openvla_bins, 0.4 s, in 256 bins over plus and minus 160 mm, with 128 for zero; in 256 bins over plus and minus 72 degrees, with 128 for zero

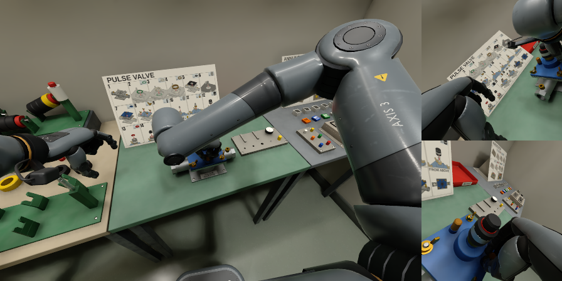R -12 54 542, 3 70 71, 88 -35 31, 6, tips 17 35 123, 24 57 123, 6 57 124, -14 43 56. L -290 47 400, 3 56 83, -10 83 -55, 46, tips 17 -4 124, 27 -89 125, 6 -44 75, -13 -40 66. Base. Head -8 45. Camera 536, 0 -71 -71

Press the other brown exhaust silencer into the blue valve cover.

129 134 133 128 128 128 0 130 135 122 128 124 126 128 127 127 128 128 128 128 128 128 128 128 128 123 128 128 128 128 128 128 128 128 128 128 128 128 128 128 128 128 128
